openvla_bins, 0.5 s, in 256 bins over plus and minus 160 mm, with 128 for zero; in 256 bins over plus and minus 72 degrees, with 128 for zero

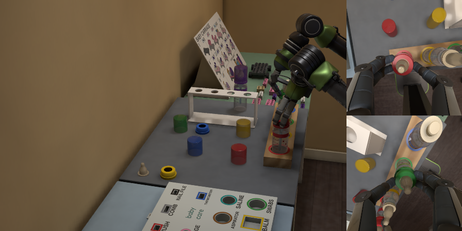R 384 -81 1642, 6 88 47, 96 -18 20, 34, tips 0 -24 143, 12 27 146, -12 27 147. L 336 10 1479, -27 81 53, 48 -37 80, 35, tips 0 24 144, 12 -27 146, -12 -29 144. Base. Camera 831, -5 -89 -45

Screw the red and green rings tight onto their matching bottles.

128 130 128 125 62 96 39 128 128 128 128 128 128 128 128 128 128 128 127 128 135 131 40 128 128 128 128 128 128 128 128 128 128 128 128
